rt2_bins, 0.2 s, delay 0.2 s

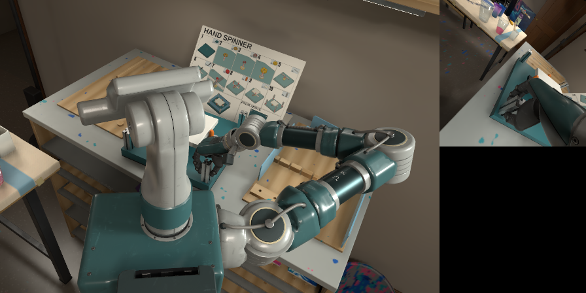R 441 -120 925, 0 4 -100, 54 84 3, 19, tips 15 28 124, 24 62 125, 7 62 125, -10 43 56, -22 42 51. Base. Camera -275 -7 1708, 72 -14 -68, -11 -99 9

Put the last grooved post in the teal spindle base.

0 128 129 127 128 128 128 245 128 128 128 128 128 128 128 128 128 128 128 128 128 128 128 128 128 128
